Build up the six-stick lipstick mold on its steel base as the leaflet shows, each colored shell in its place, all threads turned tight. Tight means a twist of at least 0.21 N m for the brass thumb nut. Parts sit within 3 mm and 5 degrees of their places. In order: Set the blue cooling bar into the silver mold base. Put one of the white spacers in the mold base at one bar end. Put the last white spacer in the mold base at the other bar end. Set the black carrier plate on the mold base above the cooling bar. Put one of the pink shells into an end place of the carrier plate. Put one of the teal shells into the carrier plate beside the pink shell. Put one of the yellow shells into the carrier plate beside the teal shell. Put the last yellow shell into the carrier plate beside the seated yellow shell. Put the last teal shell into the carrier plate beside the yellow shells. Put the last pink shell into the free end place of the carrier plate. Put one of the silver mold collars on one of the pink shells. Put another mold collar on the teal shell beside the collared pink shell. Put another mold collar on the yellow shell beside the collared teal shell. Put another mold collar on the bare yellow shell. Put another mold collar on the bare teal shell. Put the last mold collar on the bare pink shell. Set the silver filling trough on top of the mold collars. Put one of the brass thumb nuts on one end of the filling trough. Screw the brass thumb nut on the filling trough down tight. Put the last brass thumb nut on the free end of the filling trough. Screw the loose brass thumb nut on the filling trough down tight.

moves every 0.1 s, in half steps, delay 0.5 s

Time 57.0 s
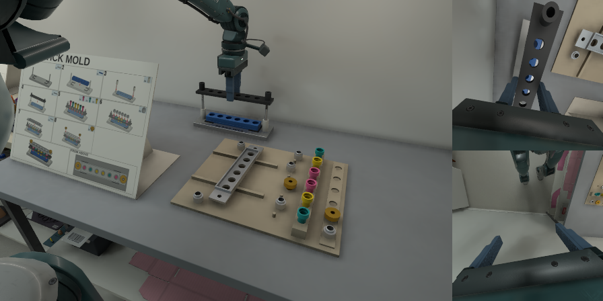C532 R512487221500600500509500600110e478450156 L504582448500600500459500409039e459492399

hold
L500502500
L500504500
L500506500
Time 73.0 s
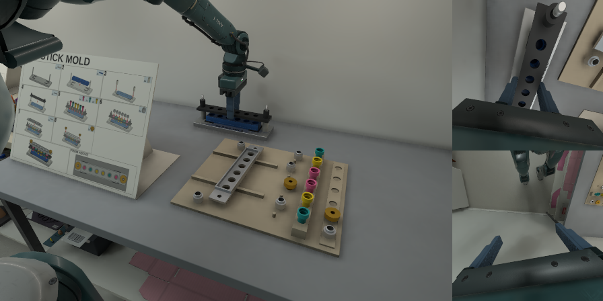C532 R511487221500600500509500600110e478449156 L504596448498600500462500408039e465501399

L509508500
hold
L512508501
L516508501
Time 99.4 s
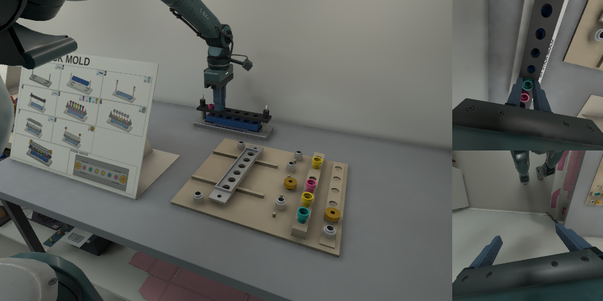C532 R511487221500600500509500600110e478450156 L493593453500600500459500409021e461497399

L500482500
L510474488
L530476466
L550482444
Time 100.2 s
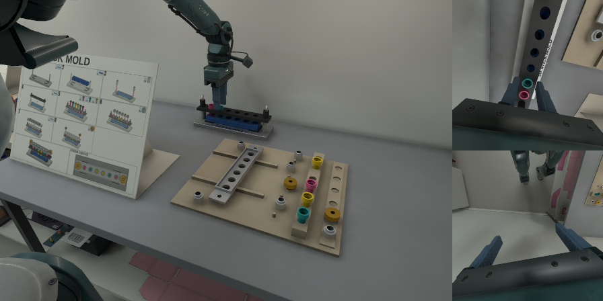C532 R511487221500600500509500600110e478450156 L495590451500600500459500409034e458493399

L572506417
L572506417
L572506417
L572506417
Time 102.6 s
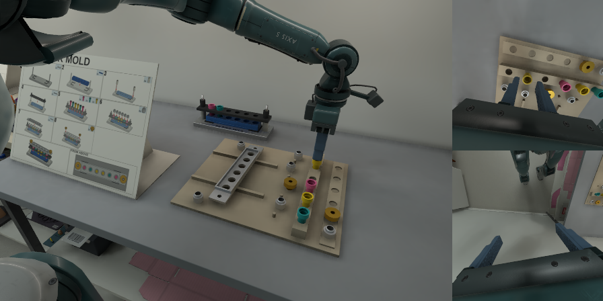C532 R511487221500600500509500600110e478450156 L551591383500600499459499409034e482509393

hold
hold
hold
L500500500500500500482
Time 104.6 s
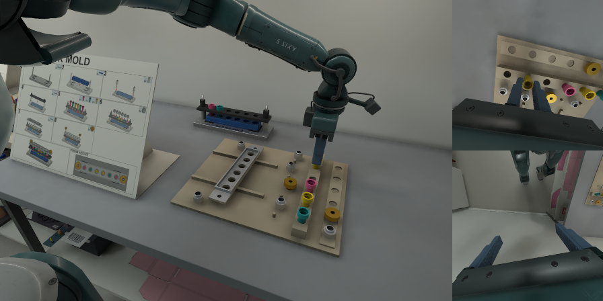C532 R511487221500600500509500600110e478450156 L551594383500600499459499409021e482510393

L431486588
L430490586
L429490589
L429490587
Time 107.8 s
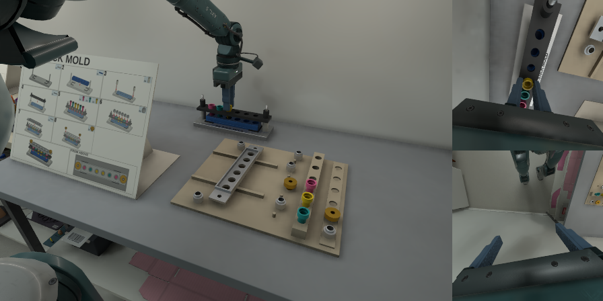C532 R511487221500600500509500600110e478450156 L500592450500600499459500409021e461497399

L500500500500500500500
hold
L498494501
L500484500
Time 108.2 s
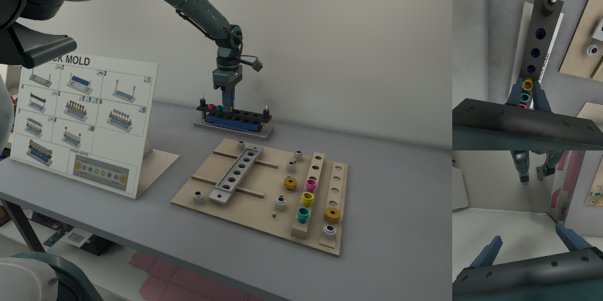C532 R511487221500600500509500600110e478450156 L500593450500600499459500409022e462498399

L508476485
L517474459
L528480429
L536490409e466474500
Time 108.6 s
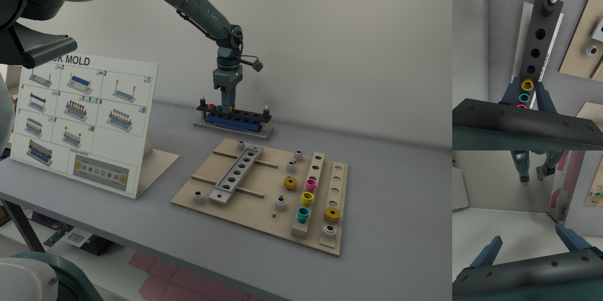C532 R511487221500600500509500600110e478450156 L500593450500600499459499409034e462498399

L541498397
L544500395
L541502397
L543502394
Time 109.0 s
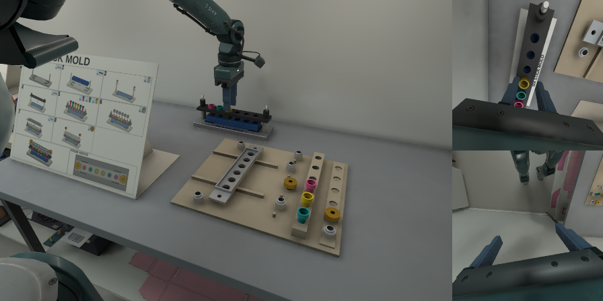C532 R511487221500600500509500600110e478450156 L502589446500600499459499409034e459494399

L542502394
L541502393
L541502397
L543502396
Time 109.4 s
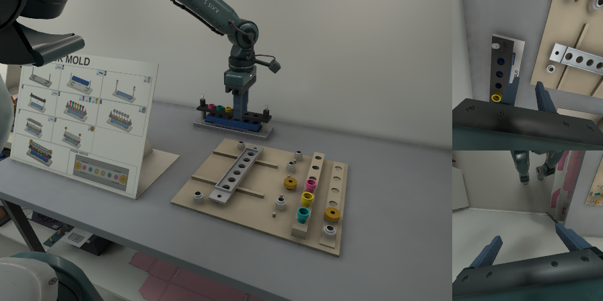C532 R511487221500600500509500600110e478449156 L510587423500600500459500409034e454489399

L543502394
L543502394
L542502399
L541504397
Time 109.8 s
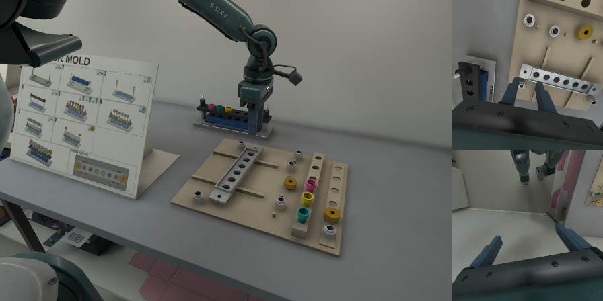C532 R511487221500600500509500600110e478449156 L519588401500600500459500409034e457491399

L537504403
L535506412
L530506428
L524506442e542524485
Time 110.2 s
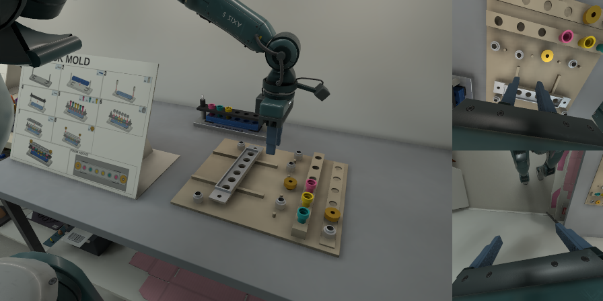C532 R511487221500600500509500600110e478449156 L526588382500600499459499409034e462496399

L518508457
L512510471
L505510484
hold
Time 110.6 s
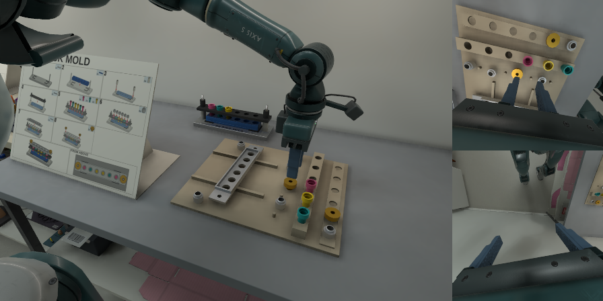C532 R511487221500600500509500600110e478449156 L533589362500600499459499409034e473505397

hold
hold
hold
hold
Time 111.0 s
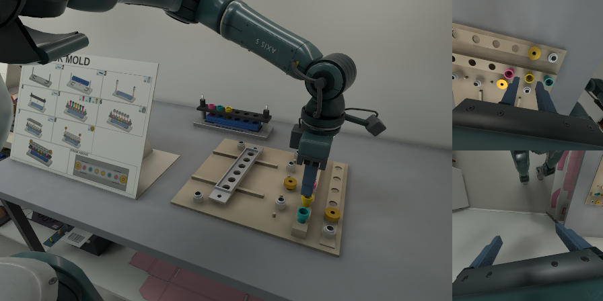C532 R511487221500600500509500600110e478449156 L537590352500600499459499409034e480509394

L500514500
L500526500
L500528500
L501522502
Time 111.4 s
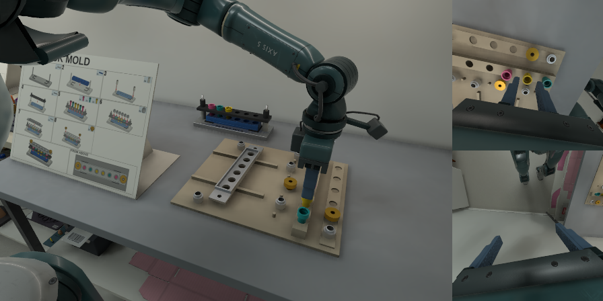C532 R511487221500600500509500600110e478449156 L537591351500600499459499409034e480510394

L500514500
hold
hold
hold
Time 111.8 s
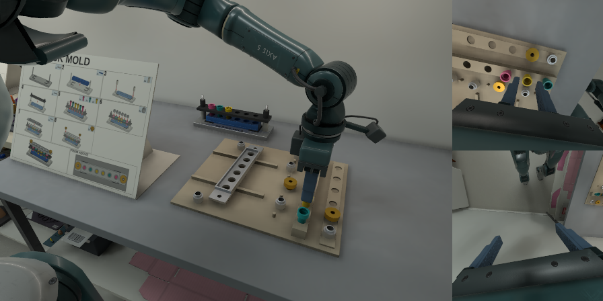C532 R511487221500600500509500600110e478449156 L537593351500600499459499409034e481511393

L500500500500500500482
hold
hold
hold
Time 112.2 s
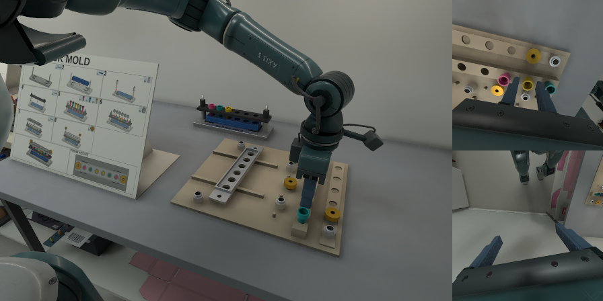C532 R511487221500600500509500600110e478449156 L538596351500600499459499409034e481512393

hold
L500500500500500500494
hold
hold
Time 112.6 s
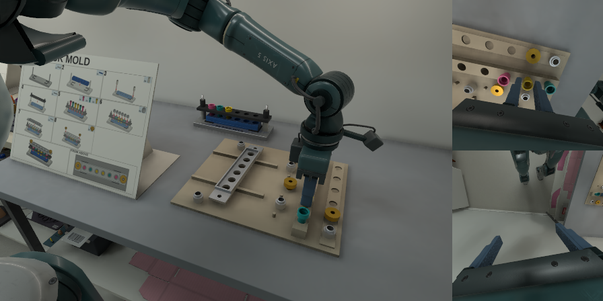C532 R511487221500600500509500600110e478449156 L538596351500600499459499409021e481512393

L500494500
L500486500
L500476500
L500466500
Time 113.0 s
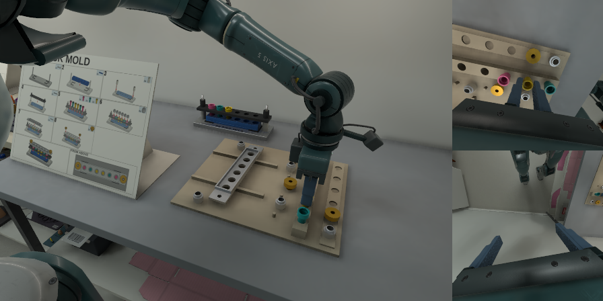C532 R511487221500600500509500600110e478449156 L538596351500600499459499409021e481512393

L494462519
L482466552
L472474580
L466480595
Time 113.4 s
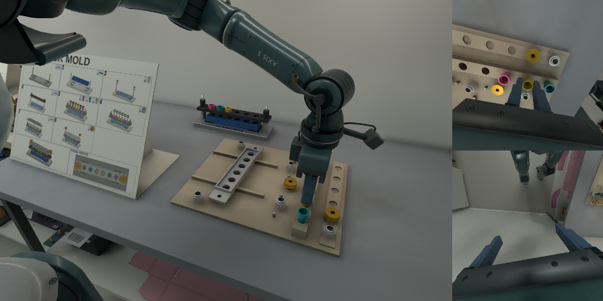C532 R511487221500600500509500600110e478449156 L537595351500600499459499409021e481511393

L467486596
L466488599
L467490601
L466492599
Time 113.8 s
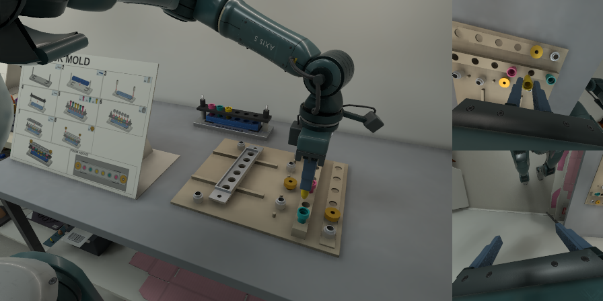C532 R512487221500600500509500600110e478449156 L536588356500600499459499409021e477507395

L466492599
L465492600
L465492602
L466492599e475490500
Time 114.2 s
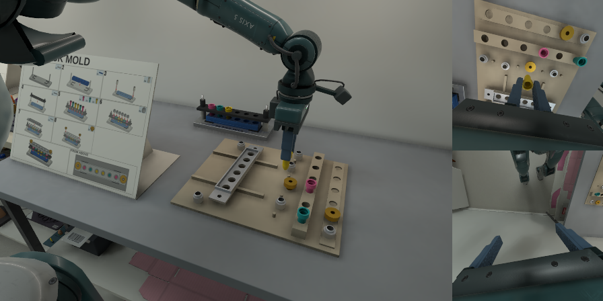C532 R511487221500600500509500600110e478449156 L530585376500600499459499409021e465497399

L466492599
L466492599
L466494599
L467496596
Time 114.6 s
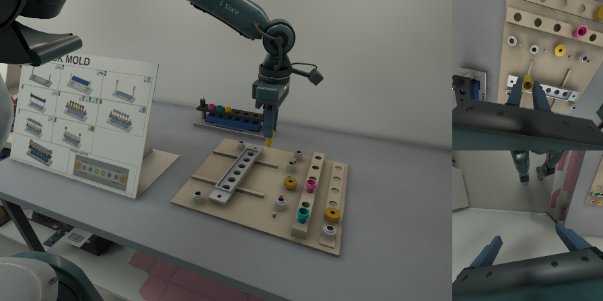C532 R511487221500600500509500600110e478449156 L523583397500600499459499409021e457491399

L471498587
L474498579
L477498568
L481500553
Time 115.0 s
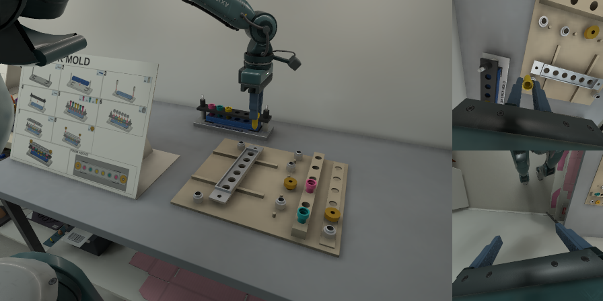C532 R511487221500600500509500600110e478450156 L516581421500600499459499409021e454489399

L487504539
L492506527
L495506516
hold
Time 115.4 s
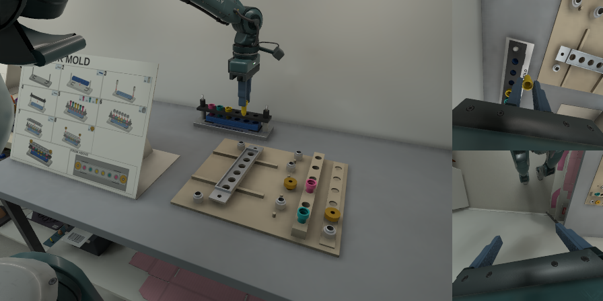C532 R511487221500600500509500600110e478450156 L511581437500600499459499409021e456491399

hold
hold
hold
hold
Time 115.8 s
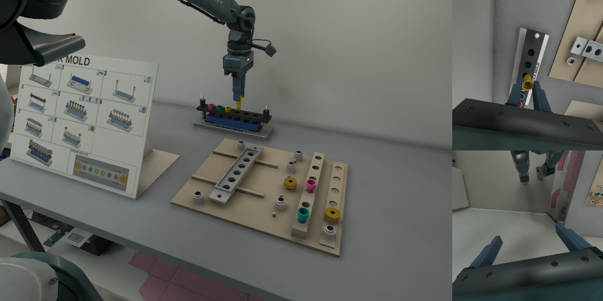C532 R511487221500600500509500600110e478450156 L508582446500600499459499409021e459494399

L500508500
L500516500
L500528500
L500534500
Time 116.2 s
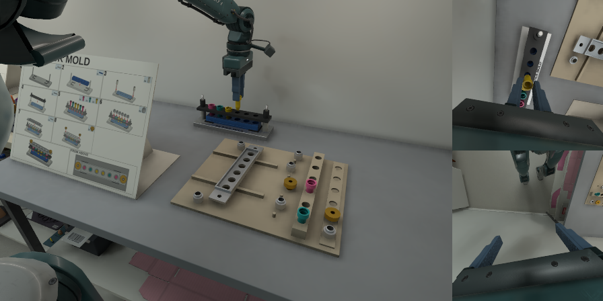C532 R511487221500600500509500600110e478450156 L507582447500600499459499409021e459494399

L500534500
L500532500
L500526500
L502520499
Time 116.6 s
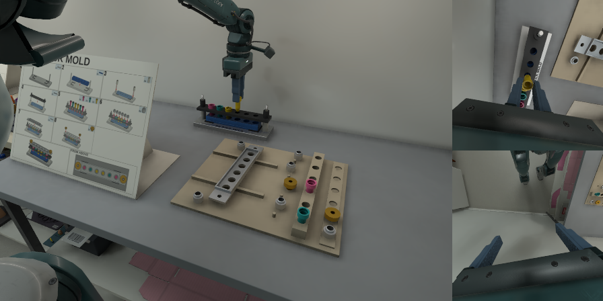C532 R511487221500600500509500600110e478450156 L507584447500600499459499409021e461495399

hold
hold
L500500500
hold
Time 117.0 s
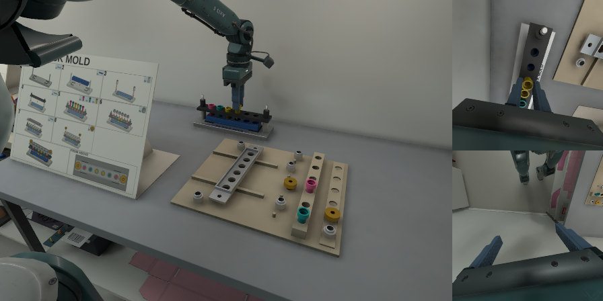C532 R511487221500600500509500600110e478450156 L507591447500600499459499409021e464499399

L500500500500500500513
hold
hold
hold
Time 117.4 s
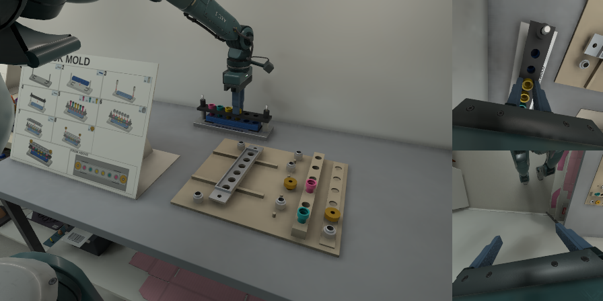C532 R511487221500600500509500600110e478450156 L507593447500600499459499409021e464499399

L500498500
L500488500
L500478496
L507474474
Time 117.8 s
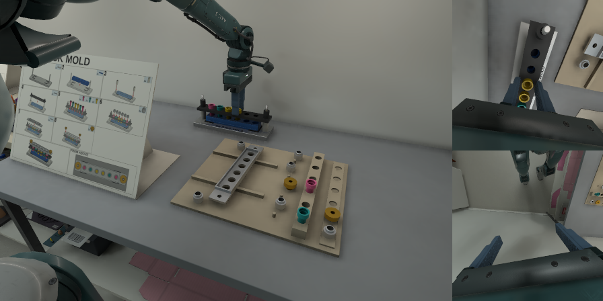C532 R511487221500600500509500600110e478450156 L507593447500600499459499409034e464499399

L515478447
L522486421
L525492406
L526498396
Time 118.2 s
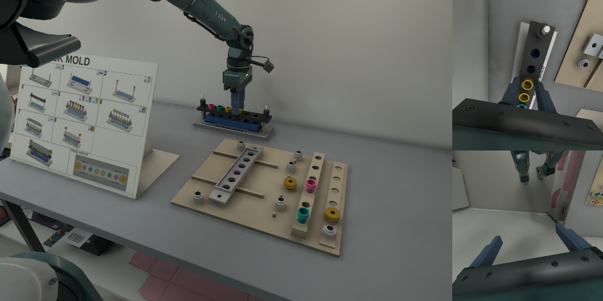C532 R511487221500600500509500600110e478450156 L507592447500600499459499409034e464499399

L527500397
L527502397e491498500
L527502397
L527502397
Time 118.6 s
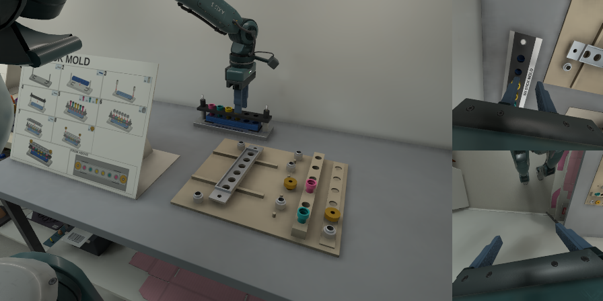C532 R511487221500600500509500600110e478449156 L510588437500600499459500409034e458493399

L526504398
L526504396
L527502397
L526502398
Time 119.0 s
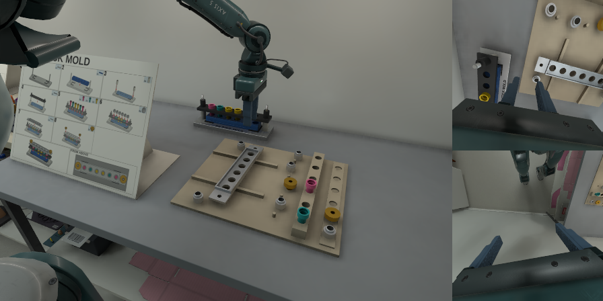C532 R511487221500600500509500600110e478449156 L515587415500600500459500409034e455489399

L527502397
L527502397
L528502399
L526502400
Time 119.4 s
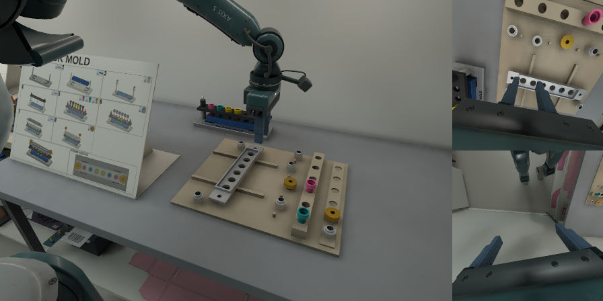C532 R511487221500600500509500600110e478449156 L521588391500600499459499409034e458492399

L525504406
L523504411
L521506424
L517506439e542524485
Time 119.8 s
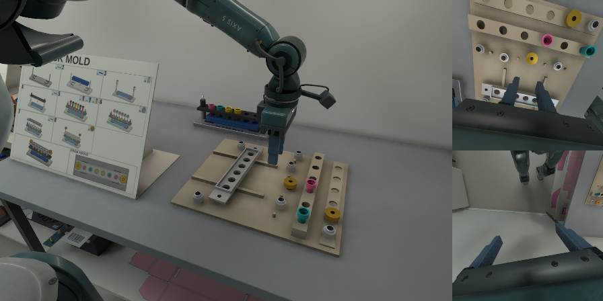C532 R511487221500600500509500600110e478449156 L525588373500600499459499409034e464497399

L513508452
L508508469
L505510479
L502508490
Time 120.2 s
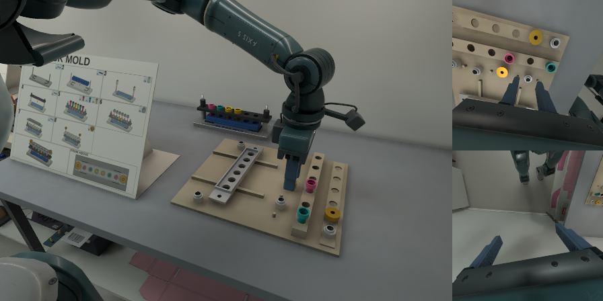C532 R511487221500600500509500600110e478449156 L530588353500600499459499409034e474506396

hold
hold
hold
hold
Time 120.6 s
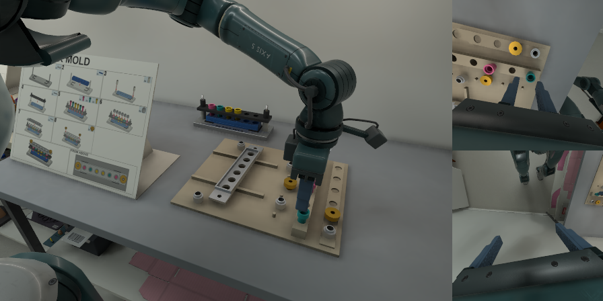C532 R511487221500600500509500600110e478450156 L533590342500600499459499409034e482511393

L500490500
L501484502
L501494502
L500512500
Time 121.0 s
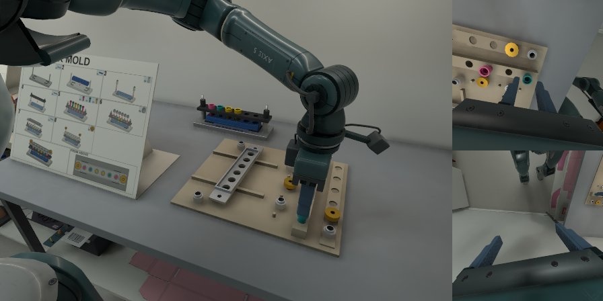C532 R511487221500600500509500600110e478450156 L533591341500600499459499409034e483512392

hold
L500506500
hold
hold
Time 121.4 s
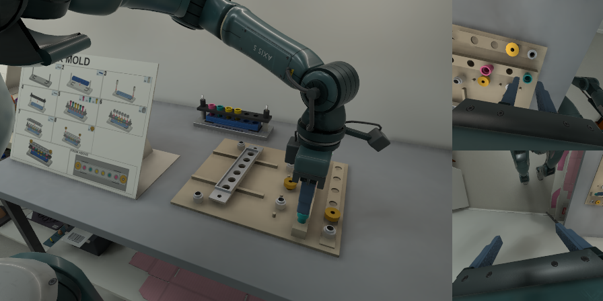C532 R511487221500600500509500600110e478450156 L533589341500600499459499409034e482511393

hold
L500514500
L500526500
L500528500
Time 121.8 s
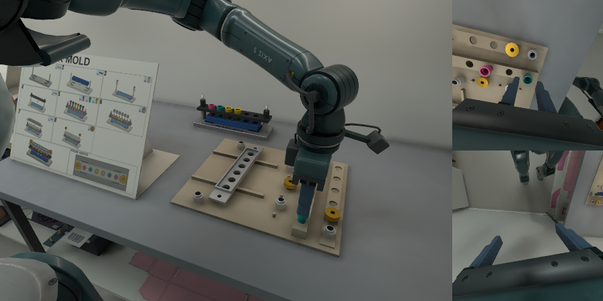C532 R512487221500600500509500600110e478450156 L533591341500600499459499409034e483511392

L500522500
hold
hold
L500500500
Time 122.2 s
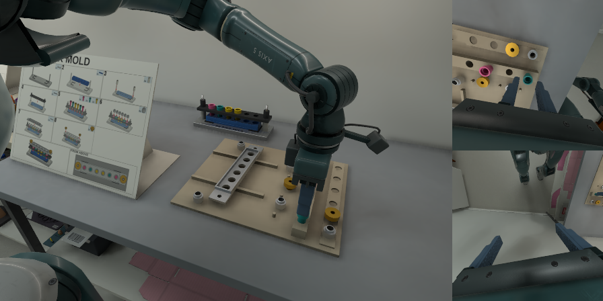C532 R511487221500600500509500600110e478450156 L533592341500600499459499409034e483512392

hold
L500500500500500500482
hold
hold
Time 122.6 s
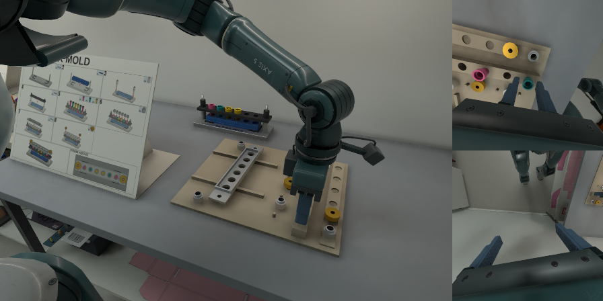C532 R511487221500600500509500600110e478450156 L533596341500600499459499409034e483514392

hold
hold
L500500500500500500494
hold
